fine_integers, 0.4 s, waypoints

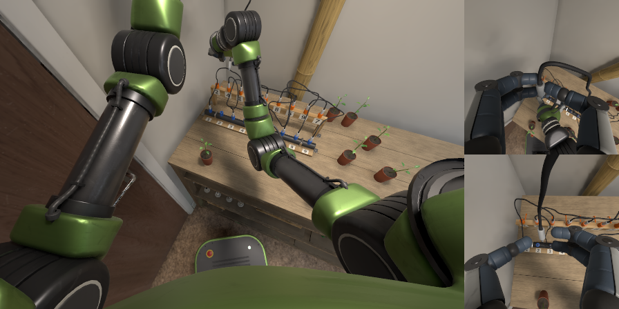R 761 -87 1204, 56 -21 -80, -38 -92 -2, 27, tips 0 -22 130, 12 21 131, -12 21 131. L 787 -41 1497, 65 3 -76, -6 -99 -9, 5, tips 0 11 128, 12 -11 131, -12 -12 131. Base. Camera 104 -10 1610, 50 -7 -86, -13 -99 0
76144,-8734,120382,28270,-5743,9507,2651,0,-2229,12963,1152,2141,13089,-1151,2123,13064,78674,-4135,149694,-28888,1408,-10616,533,0,1092,12817,1151,-1130,13110,-1152,-1172,13078,0,0,0

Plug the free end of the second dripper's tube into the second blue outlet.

77801,-9256,117818,28470,-5662,9007,2618,0,-2256,12996,1152,2131,13094,-1151,2134,13056,78646,-4116,149719,-28891,1406,-10616,0,0,475,12489,1152,-628,12934,-1151,-558,12764,-4,4,4
